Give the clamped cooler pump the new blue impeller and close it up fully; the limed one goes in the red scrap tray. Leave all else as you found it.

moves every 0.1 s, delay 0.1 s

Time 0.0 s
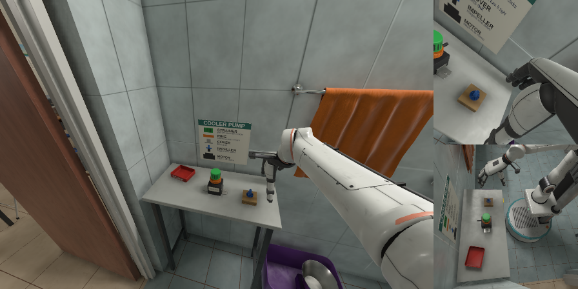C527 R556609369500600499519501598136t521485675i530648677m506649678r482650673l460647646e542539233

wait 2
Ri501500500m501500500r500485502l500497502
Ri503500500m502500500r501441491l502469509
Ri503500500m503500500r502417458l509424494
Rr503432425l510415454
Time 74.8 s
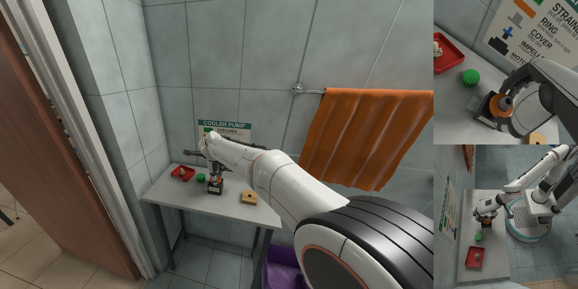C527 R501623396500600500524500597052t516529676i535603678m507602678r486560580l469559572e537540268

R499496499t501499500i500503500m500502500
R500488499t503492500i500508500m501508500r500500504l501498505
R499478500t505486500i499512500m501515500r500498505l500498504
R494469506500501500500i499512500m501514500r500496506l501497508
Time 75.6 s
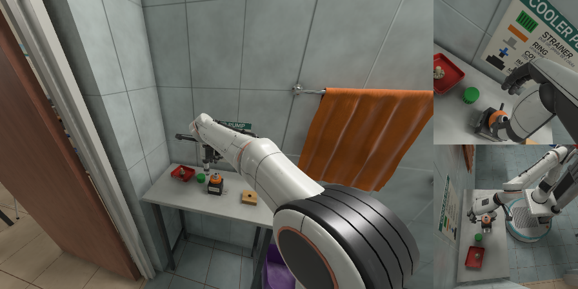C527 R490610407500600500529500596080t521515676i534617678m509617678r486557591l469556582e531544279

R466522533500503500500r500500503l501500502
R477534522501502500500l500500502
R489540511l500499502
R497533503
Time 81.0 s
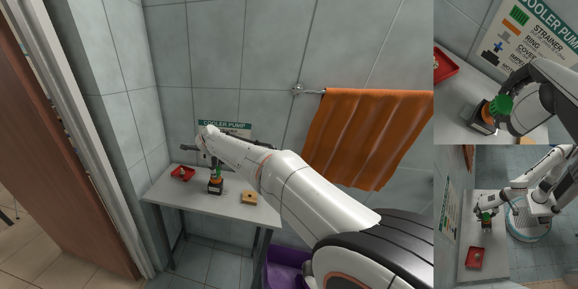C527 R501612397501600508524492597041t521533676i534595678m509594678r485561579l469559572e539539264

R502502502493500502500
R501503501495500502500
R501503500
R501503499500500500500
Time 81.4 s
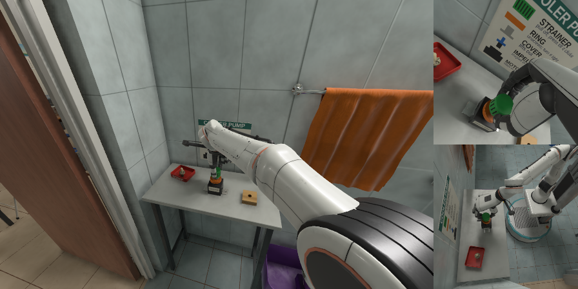C527 R501614397499600500524500597041t521533676i534595678m509595678r485561579l469559572e537540267

R501504499
R501504499t504532491
R501504499
R501503499
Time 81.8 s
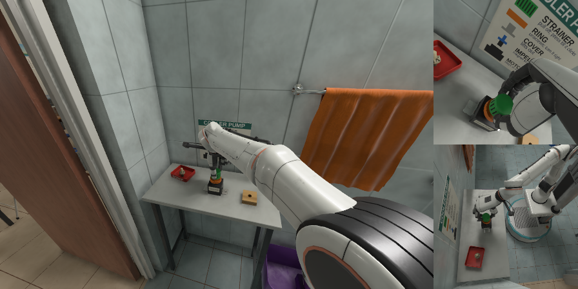C527 R501616397500600500524500597041t521533676i534595678m509594678r485561579l469559572e537540268

hold
hold
R501505500t505546484i496477493m499480492
R501508500t507553479i495473491m499476490
R501510499t507554478i496472490
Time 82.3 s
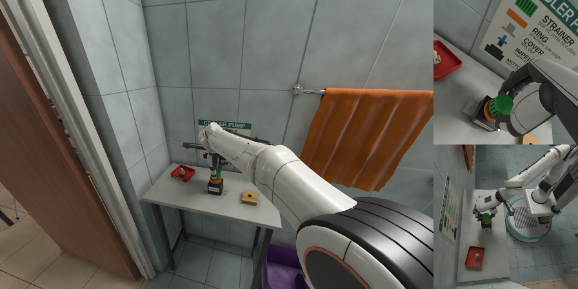C527 R501616397499600501524499597040t521533676i534595678m508594678r485561579l469559572e537540268

R501512500
R501513500t506553479m499475489
Rt505552480i496473491
Rt505550481i496474491m500477490
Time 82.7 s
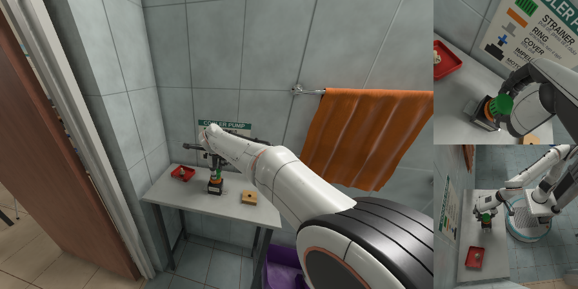C527 R501616397499600501524499597039t521533676i535594678m507593677r485561579l469559572e537540268

Rt505548483i496475492m500478491
R501511500t505546483i496476492m500479491
R501507500t505546484
R501503500t505545485i496477493
R501499500
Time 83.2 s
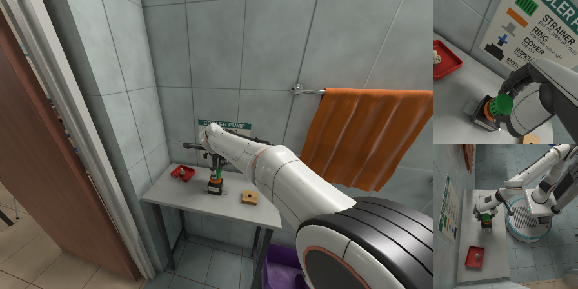C527 R501616397499600500524500597040t521533676i534594678m508594677r485561579l469559572e537540268

R501496500
R501496500
Rt505544485m500480492
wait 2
Rt502523495i498489497m500490496
R501497500t499500500i500499500m500499500
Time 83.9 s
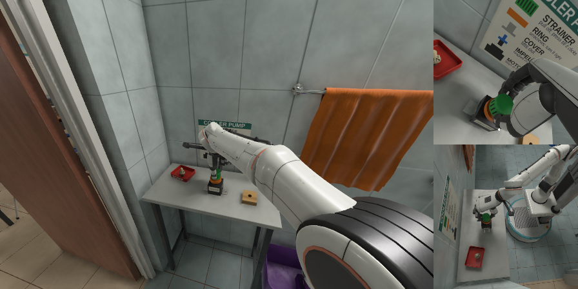C527 R501616397500600500524500597041t521532676i534595678m508594678r485561579l469559572e537540268

R501498500t500499500i500501500m500501500
Rt500499500i500502500m500502500
Rt500500499i500502500m500502500
R501497499t500499500i500503500m500503500
R501490499t500495500i500508500m500508500r500498505l501498504
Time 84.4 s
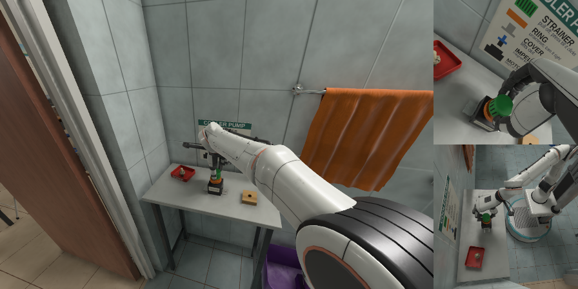C527 R501615397500600501524500597046t521529676i534597678m508596678r485561579l469559572e537540268

R501481498t501490500i499513500m500513500l500498505
R500471497t501487500i499516500m501517500r500498510l501497505
R500464495t500486500i500517500m501518500r500498507l501499506
R498465486t500485500i500517500m501517500r500500505
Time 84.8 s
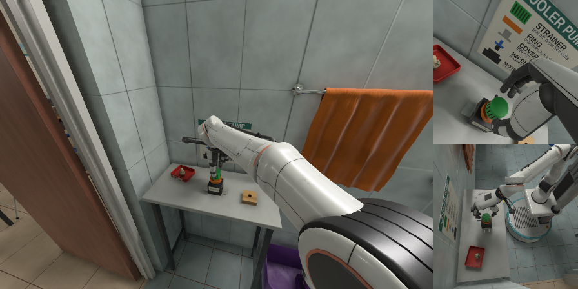C527 R501606397500600501524499597074t522518676i533613678m509613678r486558588l469556578e538539266

R495472475t500490500m500512500r500500503l500501504
R492482467r500500503l500500503
R492489465
R494494471r500499502
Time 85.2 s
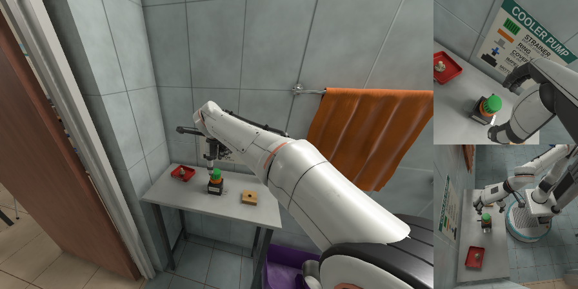C527 R498596386500600501525499597101t521505676i534627678m509627678r486558592l469556583e541538257

R496496481l501500501
R498499491
hold
hold
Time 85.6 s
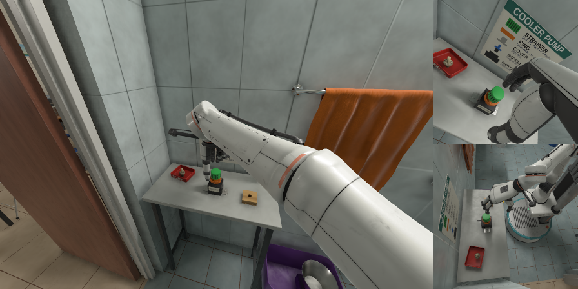C527 R497594379500600501525499597101t521505676i534627678m509628678r486557594l470556584e543538254

hold
R501499499
hold
hold
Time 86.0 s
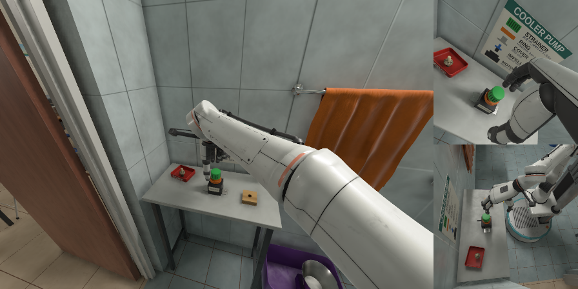C527 R497594379500600501525499597101t521505676i534627678m509628678r486557594l470556584e543538254

hold
hold
hold
hold
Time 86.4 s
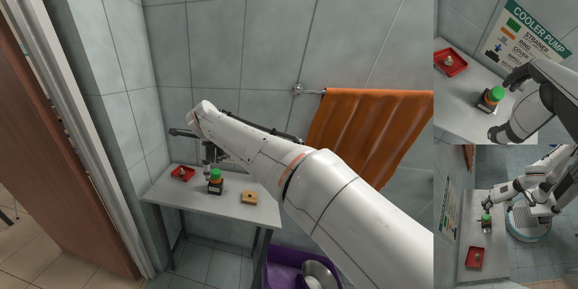C527 R497594379500600501524500597101t521505676i534627678m509628678r486557594l470556584e543538254

hold
hold
hold
hold
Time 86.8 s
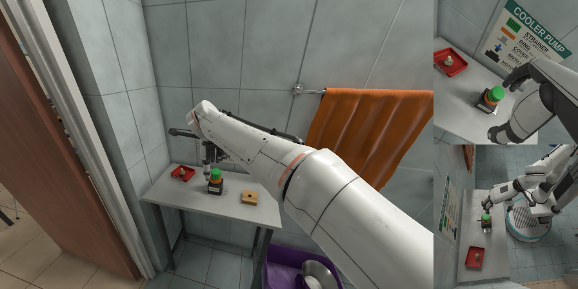C527 R497594379500600501524500597101t521505676i534627678m509628678r486557594l470556584e543538254

done
